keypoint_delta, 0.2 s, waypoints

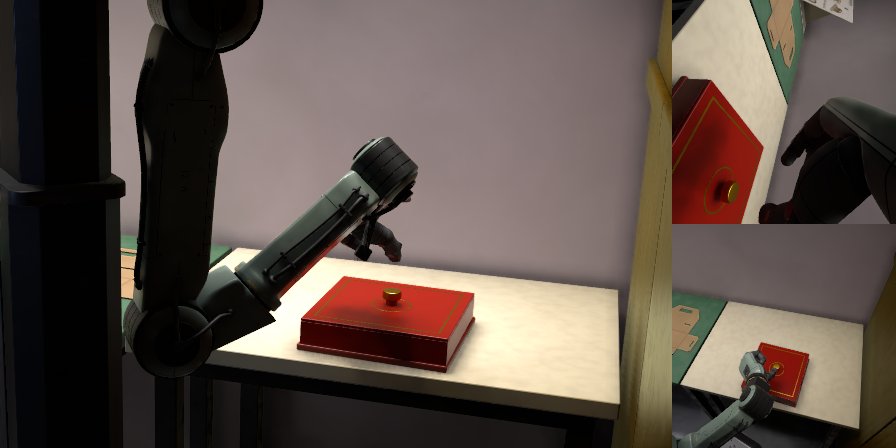R 75 450 1550, 46 66 60, -78 -1 62, 32, tips 20 21 148, 20 90 149, 8 53 89, -13 49 80. Base. Camera 609, 1 26 97, 100 -4 0

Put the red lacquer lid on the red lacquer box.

done
